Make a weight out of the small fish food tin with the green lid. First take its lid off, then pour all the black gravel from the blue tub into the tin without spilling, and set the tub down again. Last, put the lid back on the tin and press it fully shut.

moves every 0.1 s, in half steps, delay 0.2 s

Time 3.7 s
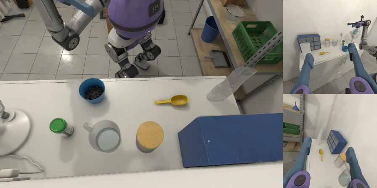C563 R477569360594516471472491404100e418638395 L588577458459509409413468537100e625647533

hold
R492510495500504500500 L497506492
R479524486502510500500 L493514479500500498500
R464542475502516500500 L486524467500500496500
R452556467502522500500 L483532455500500494500
R443568462504526500500 L478540444499498492500
R437574457504530500500 L476546436499498492500
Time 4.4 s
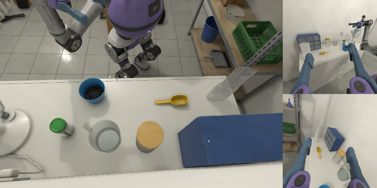C563 R470578355590516460461492408100e420647398 L586582451459510410412471537100e623649530

R433578457504532500500 L475550432501498492500
R433578457504532500500 L475552430501498492500
R433578455506532500500 L473552430499500490500
R433578455506532500500 L473550430499500490500
R433578457504530502500 L475550430501498492500e468520468
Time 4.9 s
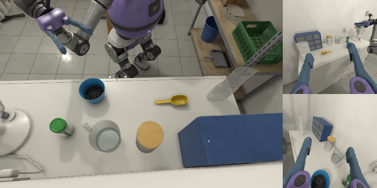C563 R451599343575518437436496423100e424663407 L579595432460513409409479536100e617655524

R433578457504530502500 L475552432501498492500
R431578457504532500500 L473552432499498492500
R431578457504532500500 L475550430499498492500
R433578457504532500500 L475550430501498490500
R433580459504532500500 L473552430501498490500
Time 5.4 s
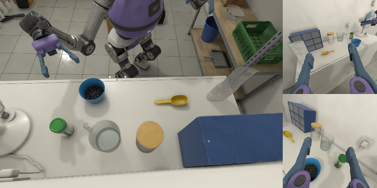C563 R431623330552521417415498447100e428673417 L571611411463516409407487535100e609660515

R439582458504530500500 L473550430499498492500
R447586456504528500500 L475550430499498492500
R463590455502522500500e531522512 L477550432501498492500
R479596456502514500500e535522509 L477548434501500492500
R495592460502508500500e532516506 L478544440501500492500
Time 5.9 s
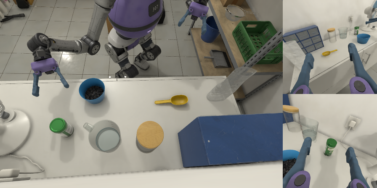C563 R417644319532524408405500467100e435680423 L564623394465519408406494534100e601661506

R504582466e528512504 L482538449500498494500
R508564474 L487528461498498496500
R507546480 L490520471498498496500
R503526488 L495512484
L498504494
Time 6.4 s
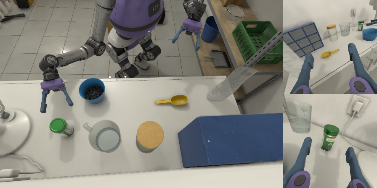C563 R418664311528525407404500471100e441683424 L560633381467520408406500534100e595660500

hold
hold
R502500498500500500488
R505506490 L500500500
R508510478
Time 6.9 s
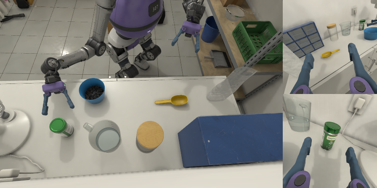C563 R418665310528525407404500471100e441683424 L559633380467521408406500533100e594660500

R510514467
R513518459
R515520451
R516518447
R513516451e511484465
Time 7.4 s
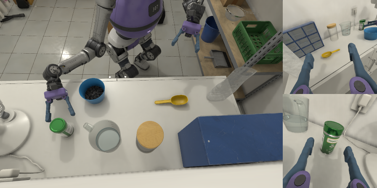C563 R422670299529524407404500470088e442680419 L559633380467521408406500533100e594660500

R513512457e512486467
R510508469
R506504478
R503502490
hold
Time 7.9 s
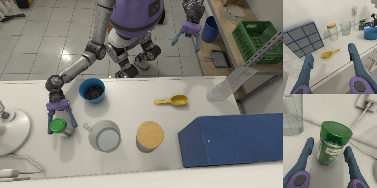C563 R424673290528525407404500471088e444677411 L559633380467521408406500533100e594660500

R500500500
hold
R500500500500500500460
R500500500500500500460
R500500500500500500460
R500500500500500500460
R500500500500500500460
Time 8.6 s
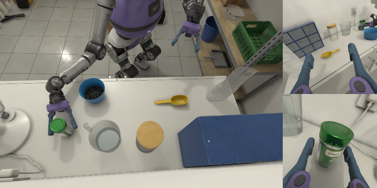C563 R424673290528525407404500471067e444676411 L559633380467521408406500533100e594660500

R500500500500500500490
R500500500500500500490
R500500500500500500490
R500496500
R500480502
R498460506
R492442524
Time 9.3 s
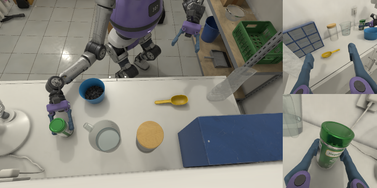C563 R424671290528524407404500471054e443676411 L559633380467521408406500533100e594660500

R493432540e491504513
R513424541e501506510
R538420537
R564436537500498500500
R584458538500494498500
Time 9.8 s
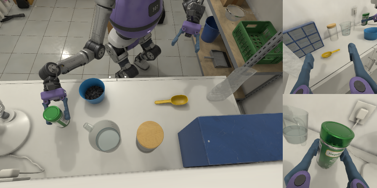C563 R427652299528525407404500471054e442677413 L559633380467521408406500533100e594660500

R595476541498484498500e529520518
R599488543498478500500e527518520
R599498543500474500500e521518521
R601504545500472500500e518516523
R601508545500472500500e518516525
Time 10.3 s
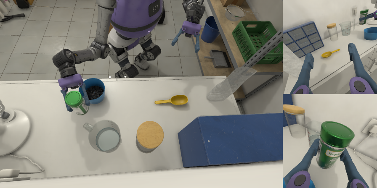C563 R454646311543524413410500456054e449682419 L559633380467521408406500533100e594660500

R601510545500474500500e520516525
R599512545500474500500e520516523
R599514545500474498500e520514523
R599514545500474498500e521512521
R597514545500474500500e523510520
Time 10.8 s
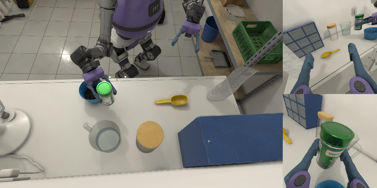C563 R479649323560524424422500438054e454687426 L559633380467521408406500533100e594660500

R597514545500474500500e523508518
R597514545500474500500e521508516
R599514547500474500500e521506514
R597514547500474500500e523506512
R597510545500474500500e526504508
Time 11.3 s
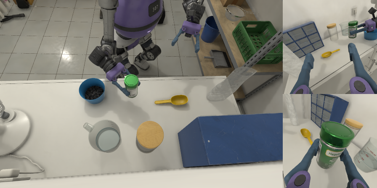C563 R506653336577524441439500421054e461689431 L559633380467521408406500533100e594660500

R597510545500474500500e526502506
R597508547500474500500e526500504
R595508547500474500500e528500500
R595506547502476500500e530500496
R595504545500476500500e532498494
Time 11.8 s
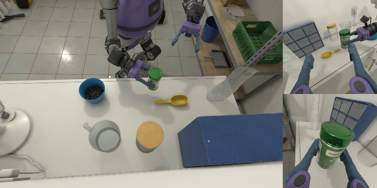C563 R533655348589524461460499409054e468690432 L559633380467521408406500533100e594660500

R585500542500478500500e530496494
R572498535500480500500e529494492
R552500526500486500500
R537500519500490498500
R519500509
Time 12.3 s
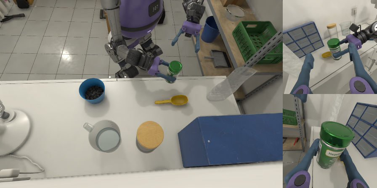C563 R554656359594525478477500403054e476689431 L559633380467521408406500533100e594659500

R506498502500498500500
hold
hold
L497506488500500500488
L492512475
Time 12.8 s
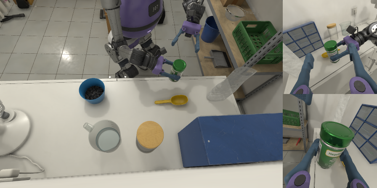C563 R557655360595524480480500402054e477689430 L559634380467521408406500533100e594660500

L487518463
L483520455
L482524445
L478524440
L480520446e478466464
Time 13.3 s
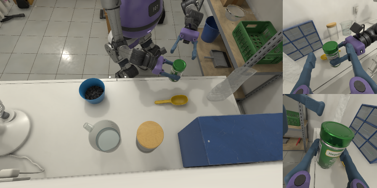C563 R557655360595524480480500402054e477689430 L556638369467521408406500534088e589656493

L483512455500500500500e488460467
L488508465e490468475
L492506475
L497502488
L498500496
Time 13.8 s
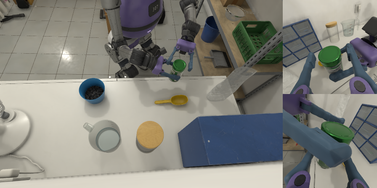C563 R557656360595524480480500402054e477689430 L552642357467521408406500534088e584648485

L500500500
hold
L500500500500500500460
L500500500500500500460
L500500500500500500460
L500500500500500500460
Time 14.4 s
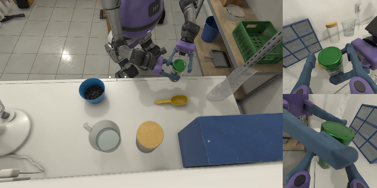C563 R557656360595524480480500402054e477689430 L552642357467521408406500534071e584647485

L500500500500500500490
L500500500500500500490
L500500500500500500490
hold
hold
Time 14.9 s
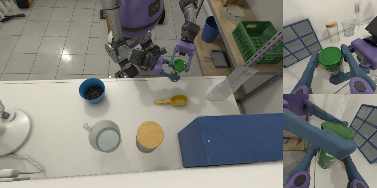C563 R557656360595524480480500402054e477689430 L552642357467521408406500534063e584647485

L500496500
L500490500e510488499
L500484500e514482497
L500480500e512484497
L500482500e508486497
L500478500
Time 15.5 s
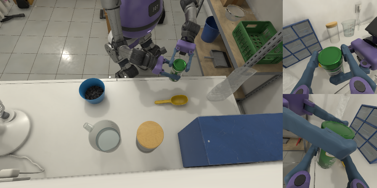C563 R557655360595524480480500402054e477689430 L552640357467520408406500534063e586644484

L500472500
L500472500
L500474500
L500478500
L500488500
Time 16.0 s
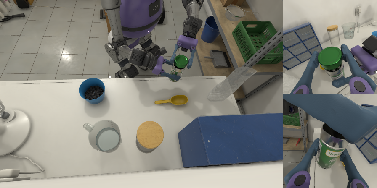C563 R557656360595524480480500402054e477689430 L552633357467521408406500534063e587641483

hold
hold
R484506493500506500500 L512502503
R467510482500510500500 L528506504
R452514473500516500500 L544512507
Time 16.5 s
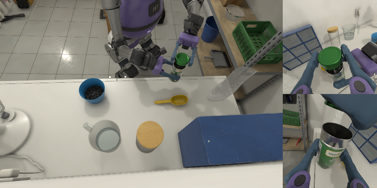C563 R556656360595524480479500402054e476689431 L552631357467521408406500534063e588640483

R440518468500520500500e479508521 L554514508
R427520461500524500500e478510525 L554514508
R419522456500528500500e476508524 L552512508
R415522454500528500500e476506524 L540510505
R415522454500528500500e481504521 L526508504
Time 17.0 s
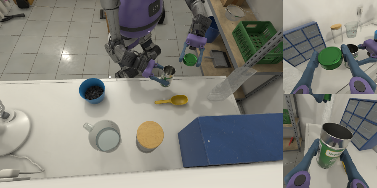C563 R540660351590524463462500408054e470691436 L564634359467520408406500534063e594642487

R417524454500528500500e483504519 L514504501
R419524456500528500500e485504517 L506502500
R430522463500522500500e487502511
R442524470500514500500e486500505
R457522479
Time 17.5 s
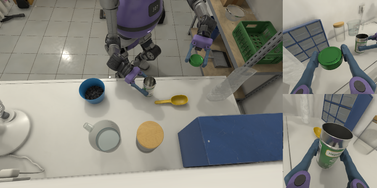C563 R518667339578524442440500420054e465692441 L570635359467521408406500534063e595642488

R473518486500502500500
R488514493
R498512498
R500510500
R500506500
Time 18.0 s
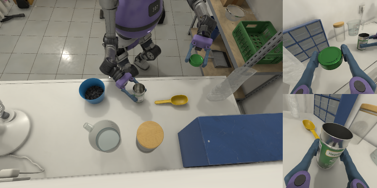C563 R509672334575524438436500423054e462692441 L570635359467521408406500534063e595642488

hold
hold
R502502500500500500528
hold
hold
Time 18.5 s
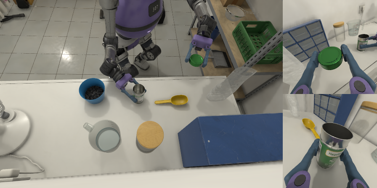C563 R509673334575524438436500423054e462692441 L569635359467521408406500534063e595642488

hold
hold
hold
R491496507
R477490520
R460480533500500502500
